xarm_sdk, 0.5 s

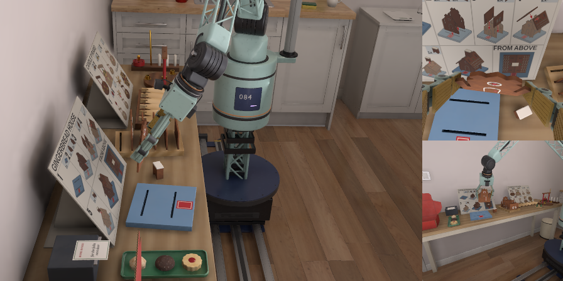R 865 -475 181, -5 -55 -84, -98 17 -5, 129. Base. Camera 2137 -440 944, -86 12 -50, 10 99 6
arm.set_servo_cartesian([864.5, -474.5, 180.6, -176.3, -33.2, -102.0])
arm.set_gripper_position(621)
base.move(0.0, 0.0, 0.0)

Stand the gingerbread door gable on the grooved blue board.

arm.set_servo_cartesian([938.7, -396.3, 114.3, -179.2, -30.0, -99.8])
arm.set_gripper_position(577)
base.move(-0.1, 0.0, 0.0)
